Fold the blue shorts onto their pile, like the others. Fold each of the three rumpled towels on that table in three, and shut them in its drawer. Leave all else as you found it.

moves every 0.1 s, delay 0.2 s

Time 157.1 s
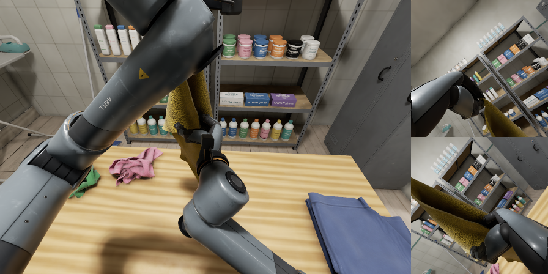C542 R489578345425507566566513574031t517525623i526571624m506574624r485570621e564626254 L490523355500577564500564423000t517455621i524444624m506445623r487449621e432573306 E500542

Rt500505499i500497499m500498499r500497500
Rt500500501i500497500m500498500
Rt500499500i500500501r500497500
Rt500506499i500496500m500497500r500497500
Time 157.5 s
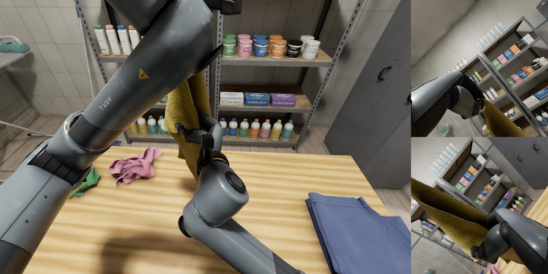C542 R489578345425507566566513574028t517525623i526570624m506570624r485569621e564626254 L490523355500577564500564423000t517455621i524444624m506445623r487449621e432573306 E500542

Rt500501500i500498500m500498500r500500499
Rt500503500i500496499m500499500r500498500
Rt501508498i499494498m500498499r500497500
Rt500501500i500498500m500496500r500499500
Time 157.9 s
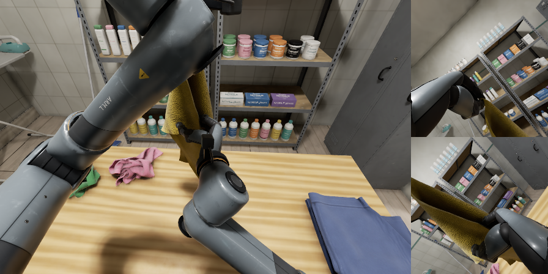C542 R489578345425507566566513574021t517529623i525566625m506568624r486565621e564626254 L490523355500577564500564423000t517455621i524444624m506445623r487449621e432573306 E500542

Rt500500501
Rt499495501i500503501m500499501r500500499
Rt500506499i500497499m500499500r500497500
Rt500501500i500498500m500498500r500499500
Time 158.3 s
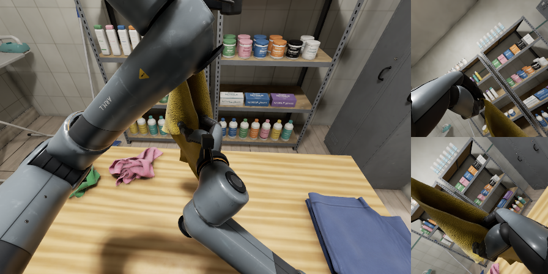C542 R489578345425507566566513574016t517531623i525563624m506565624r486564621e564626254 L490523355500577564500564423000t517455621i524444624m506445623r487449621e432573306 E500542

Rt500501500i500499500m500499500r500496501
Rt501508498i500496499m500496499
Rt500499500i500500501m500499500r500498500
Rt501507498i500496499m500498499r500498500
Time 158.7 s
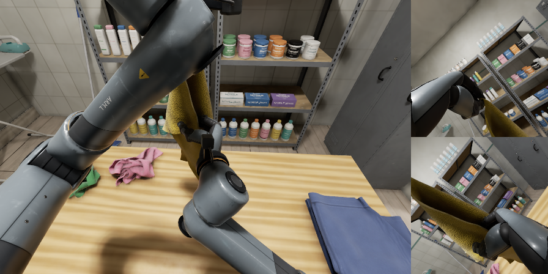C542 R489578345425507566566513574014t517533623i525562624m506564624r486562621e564626254 L490523355500577564500564423000t517455621i524444624m506445623r487449621e432573306 E500542

Rt499496502i500501501m500499501r500501500
Rt500500501i500499499m500499500r500498500
Rt500505499i500497499m500498500r500498500
Rt501514495i499492497m500495498r500496500
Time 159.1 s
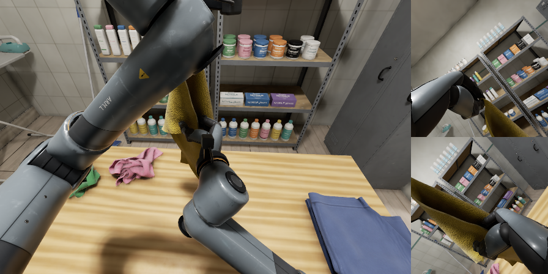C542 R489578345425507566566513574008t517537622i525560624m506562624r486559621e564626254 L490523355500577564500564423000t517455621i524444624m506445623r487449621e432573306 E500542

Rt502518493i499490497m500494498
Rt502517493i499490497m500494498
Rt503519491i499488496m500495498
Rt503520491i499487495r500499500
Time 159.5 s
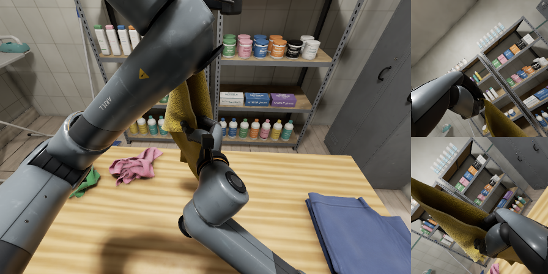C542 R489578345425507566566513574000t517541621i524557623m506558623r487556621e564626254 L490523355500577564500564423000t517455621i524444624m506445623r487449621e432573306 E500542

Ri499486495m500495498r500498500
Rt503520491
Rm500494498r500498500
Rt504521490i499485494
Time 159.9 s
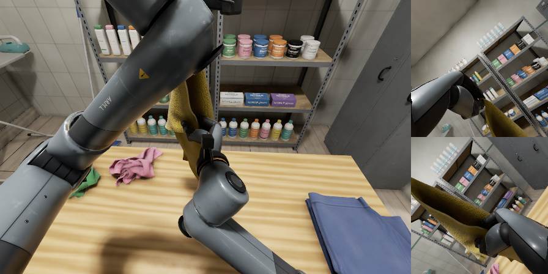C542 R489578345425507566566513574000t517543621i524557624m506557623r487555621e564626254 L490523355500577564500564423000t517455621i524444624m506445623r487449621e432573306 E500542

Rm500493498r500499500
Rr500499500
hold
Rt504522490i499484494r500499500
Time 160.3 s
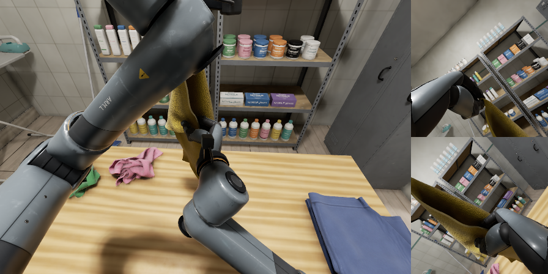C542 R489578345425507566566513574000t517543621i524557624m506556623r487553621e564626254 L490523355500577564500564423000t517455621i524444624m506445623r487449621e432573306 E500542

hold
hold
Rt504523489m500493497r500499500
Ri499483493m500492497
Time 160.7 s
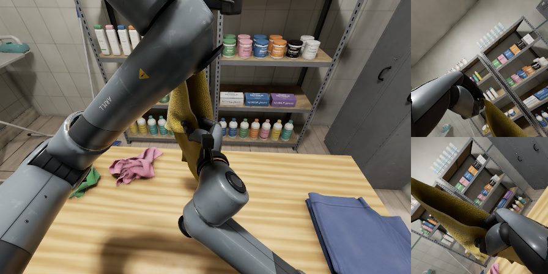C542 R489578345425507566566513574000t517543621i524556624m506556624r487552621e564626254 L490523355500577564500564423000t517455621i524444624m506445623r487449621e432573306 E500542

hold
Rr500499500
hold
hold
